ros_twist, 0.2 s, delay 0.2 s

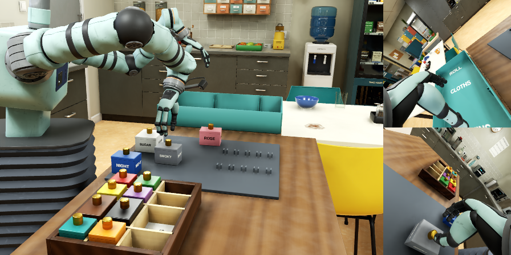R 428 -217 113, 0 0 -100, -57 -82 0, 37, tips 12 14 104, 20 64 105, 5 64 105. L 565 243 240, 0 0 -100, -100 0 0, 81, tips 13 10 103, 18 -89 104, 3 -90 105. Base. Camera 358 -1286 438, 12 95 -28, 99 -12 1

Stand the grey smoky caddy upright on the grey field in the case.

right_twist: {linear: {x: 0.004, y: 0.013, z: -0.020}, angular: {x: 0.00, y: 0.00, z: 0.00}}
right_gripper: {position: 0.037}
right_thumb: {thumb_x: 0.000, thumb_y: 0.000, thumb_z: 0.000}
right_index: {index_x: 0.000, index_y: 0.000, index_z: 0.000}
right_middle: {middle_x: 0.000, middle_y: 0.000, middle_z: 0.000}
left_twist: {linear: {x: 0.000, y: 0.000, z: 0.000}, angular: {x: 0.00, y: 0.00, z: 0.00}}
left_gripper: {position: 0.081}
left_thumb: {thumb_x: 0.000, thumb_y: 0.000, thumb_z: 0.000}
left_index: {index_x: 0.000, index_y: 0.000, index_z: 0.000}
left_middle: {middle_x: 0.000, middle_y: 0.000, middle_z: 0.000}
cmd_vel: {linear: {x: 0.000, y: 0.000}, angular: {z: 0.00}}
